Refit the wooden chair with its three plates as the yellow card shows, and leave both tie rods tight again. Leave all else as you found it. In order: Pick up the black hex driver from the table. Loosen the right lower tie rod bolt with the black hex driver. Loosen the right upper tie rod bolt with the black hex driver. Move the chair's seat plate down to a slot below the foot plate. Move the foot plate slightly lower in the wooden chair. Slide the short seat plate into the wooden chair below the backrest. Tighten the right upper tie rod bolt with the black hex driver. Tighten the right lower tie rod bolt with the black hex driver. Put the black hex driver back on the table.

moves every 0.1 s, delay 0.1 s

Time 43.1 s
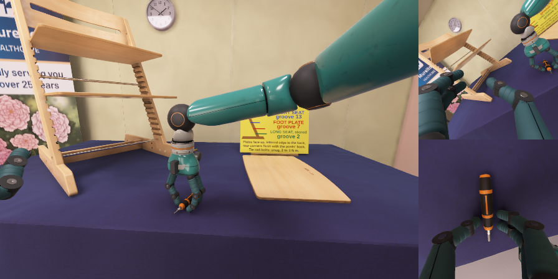C512 R482568358500600500590500457027t500479646i512523647m488523647e552491341 L436516303501496600571571502038t500506644i512449647m488452647e400456223 E454512

Rt500505500i500494500m500494500
Rt500505500i500494499m500493499
Rt500505500i500494500m500498499
Rt500509496i500491497m500490497
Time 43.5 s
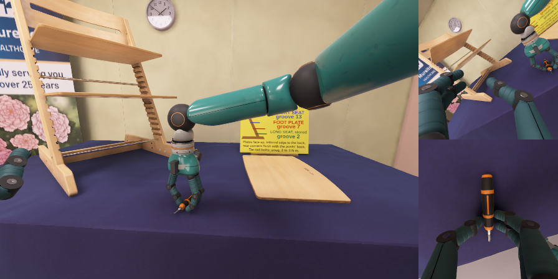C512 R482568358500600500590500457018t500484646i512517647m488520648e552491341 L436515303501496600571571502038t500506644i512449647m488452647e400456223 E454512

Rt500522489i500481492m500480492
Rt500532480i500471486m500473488
Rt500532480i500471486m500473487
hold
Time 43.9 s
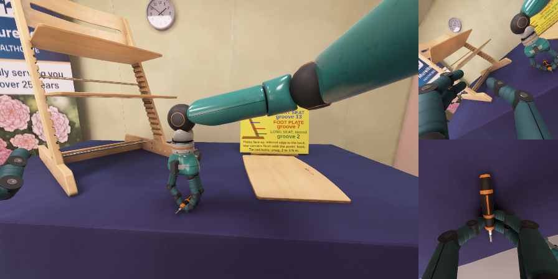C512 R482568358500600500590500457012t500487645i512517647m488516646e552491341 L436516303501496600571571502038t500506644i512449647m488452647e400456223 E454512

hold
Rt500530481
hold
hold
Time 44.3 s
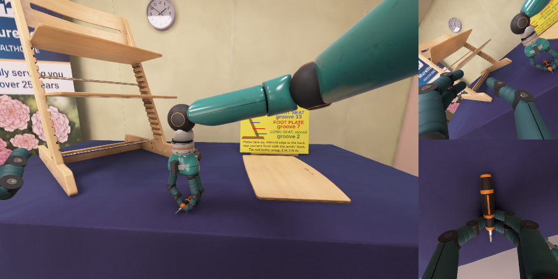C512 R482568358500600500590500457011t500488644i512517647m488516646e552491341 L436515303501496600571571502038t500506644i512449647m488452647e400456223 E454512

hold
R499497500
R499492500
R500485501e501489502
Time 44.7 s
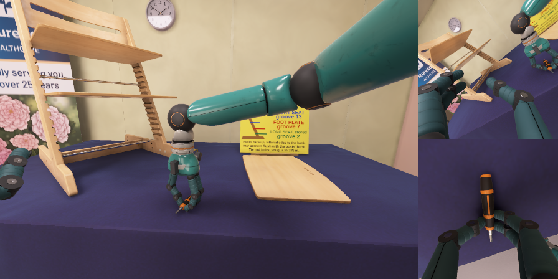C512 R482568358500600500590500457011t500488644i512516647m488516646e553491341 L436515303501496600571571502038t500506644i512449647m488452647e400456223 E454512

R500478500
R498473499499502499500 Le498502498
R496473498498505498500 Le495505495
R492475496497511497500 L500500499e494506493
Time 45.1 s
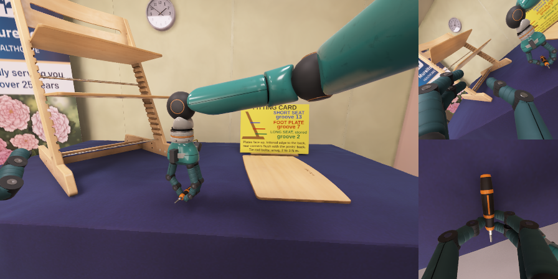C512 R481559358500600500590500456011t500488644i512516647m488516646e553486342 L436516303501496600571571502038t500506644i512449647m488452647e400456222 E454512

R490478495495516496500 Le494505492
R487483493494521494500 L500500498
R484485492493524493500 Le495505493
R483486492492525493500 L499501498e494507492
